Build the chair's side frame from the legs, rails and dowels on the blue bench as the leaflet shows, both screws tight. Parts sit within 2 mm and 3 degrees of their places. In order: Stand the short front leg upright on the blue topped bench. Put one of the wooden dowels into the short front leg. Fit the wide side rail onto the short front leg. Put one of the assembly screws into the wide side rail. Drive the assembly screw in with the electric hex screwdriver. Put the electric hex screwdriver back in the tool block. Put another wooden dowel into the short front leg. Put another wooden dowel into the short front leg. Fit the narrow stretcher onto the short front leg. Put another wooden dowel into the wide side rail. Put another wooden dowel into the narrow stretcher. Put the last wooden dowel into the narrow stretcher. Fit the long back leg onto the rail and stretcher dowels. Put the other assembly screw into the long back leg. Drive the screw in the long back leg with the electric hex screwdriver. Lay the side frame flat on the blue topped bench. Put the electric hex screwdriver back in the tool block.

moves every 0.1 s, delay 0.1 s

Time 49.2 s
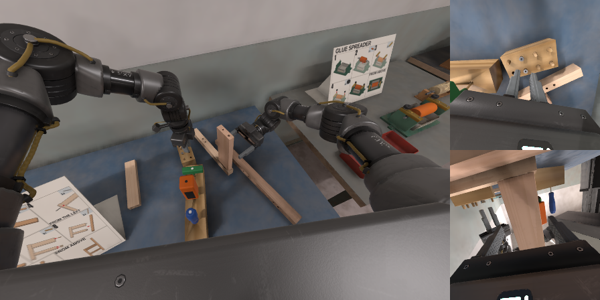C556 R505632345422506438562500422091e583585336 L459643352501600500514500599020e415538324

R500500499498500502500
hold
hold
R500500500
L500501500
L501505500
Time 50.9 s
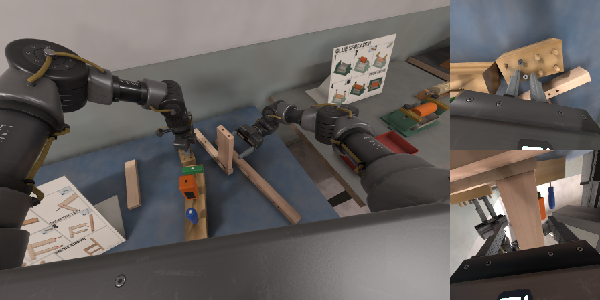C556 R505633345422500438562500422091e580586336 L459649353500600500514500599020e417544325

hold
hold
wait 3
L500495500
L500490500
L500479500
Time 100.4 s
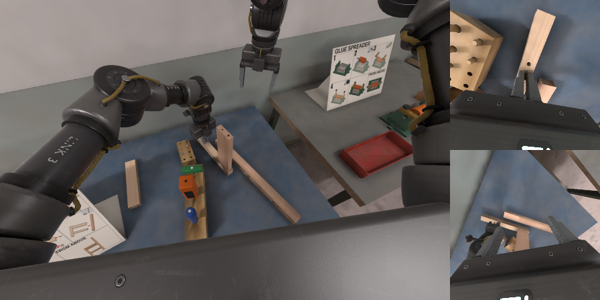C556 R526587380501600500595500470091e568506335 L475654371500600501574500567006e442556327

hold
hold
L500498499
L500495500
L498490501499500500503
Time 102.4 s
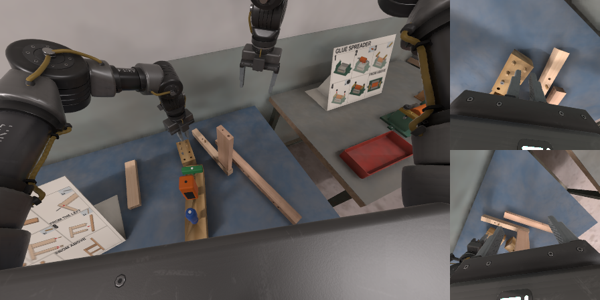C556 R526587380501600500595499470091e568506335 L453642367500600500574500567018e418544325

L499513499
L499515500
L499514500
L500511500
L501505500
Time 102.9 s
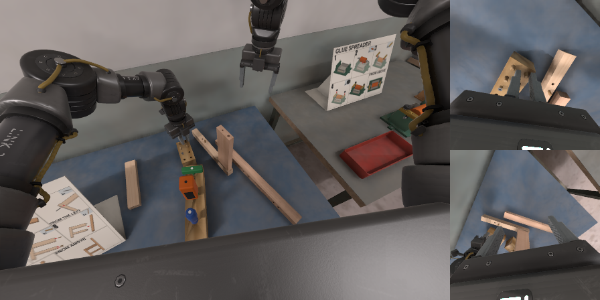C556 R526587380501600500595499470091e568506335 L453649366500600500574500567018e418548326

L501502499
hold
L500500500500500500482
L500500500
hold
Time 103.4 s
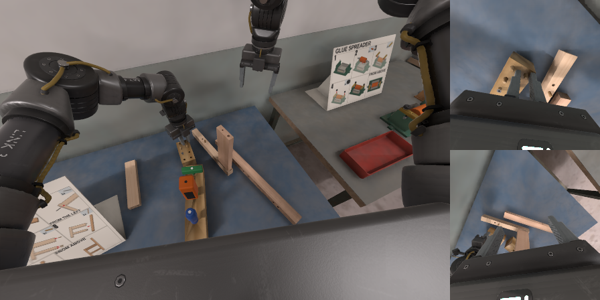C556 R526587380501600500595499470091e568506335 L453650366500600500574500567018e418549326

hold
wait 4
L500498499
L500494500
L500486500e499486500
R499499499500500500460 L501479501
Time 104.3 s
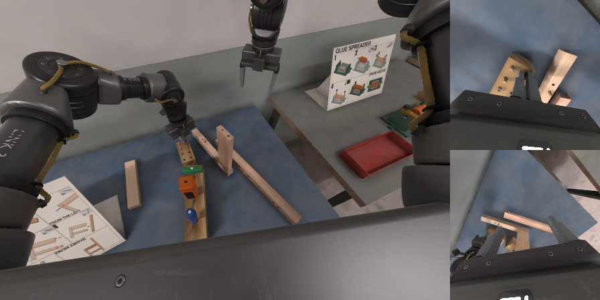C556 R526587380501600500595499470091e568506335 L453649366500600500574500567006e418549326

R495495499500500500460 L508473504
R488491498500500500460 L517472508
R471487496500500501460e475487494 L532483515
R456487494500500501460e462487493 L542499520
R447496493500500500460 L539514518
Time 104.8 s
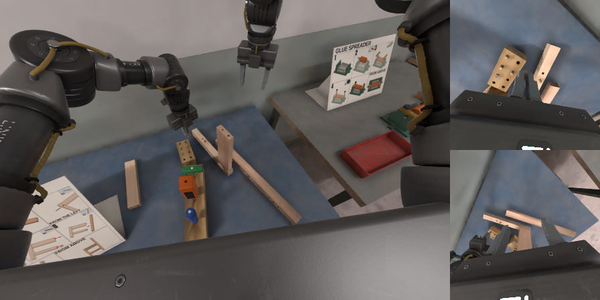C556 R521584379500600500595500470057e563504334 L459637370500600500574500567006e425541326

R448508493500500500460 L526520513
R461514495500500500471 L512517507
R476512497 L503510503
R490507498
L501501499
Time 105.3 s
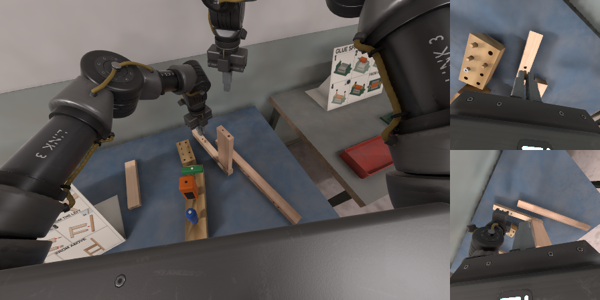C556 R500587376500600500595500470000e545506333 L471644375500600500574500567006e442549326

hold
hold
hold
L500506499
L501511499
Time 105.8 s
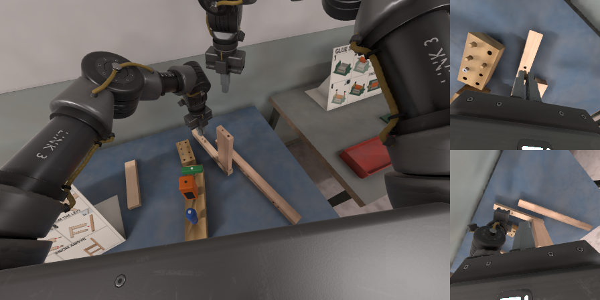C556 R499588376500600500595500470000e545507333 L471645375500600500574500567006e442550327

L502514499
L501512500
L500511500
L499509500
L500505500
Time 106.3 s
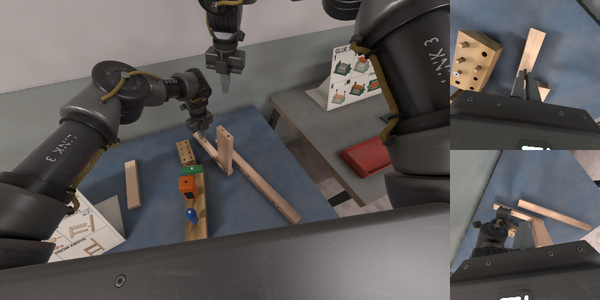C556 R499587376500600500595500470000e545507333 L472651375500600500574500567006e443554326

hold
hold
hold
L500501500
L500497500
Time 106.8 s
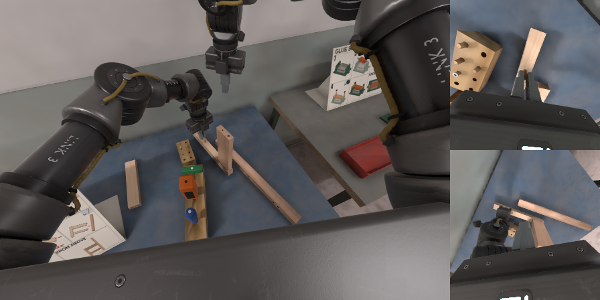C556 R499587376500600500595500470000e545507333 L472651375500600500574500567006e444555327

L500490500
L499484500
L500484499
L500489499
L500494500
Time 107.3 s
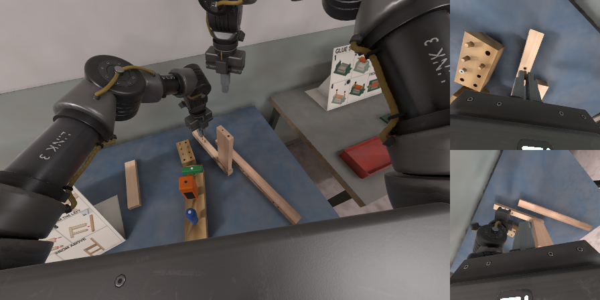C556 R499587376500600500595500470000e545507333 L472646375500600500574500567006e442551327

hold
hold
hold
L500506500
L499511500
